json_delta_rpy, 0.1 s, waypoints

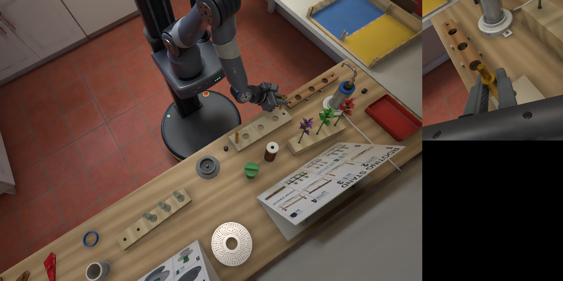R 457 244 906, 32 76 -56, 92 -38 0, 14. Base. Camera 820 -246 1815, -39 14 -91, 53 84 -10

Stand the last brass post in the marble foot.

{"arm": {"position": {"x": 19.2, "y": 4.6, "z": 0.1}, "rotation": {"roll": 0.1, "pitch": 0.0, "yaw": -0.4}, "grip": 0.00}, "base": {"forward": 0.6, "left": -0.3, "turn_left": 0.0}}
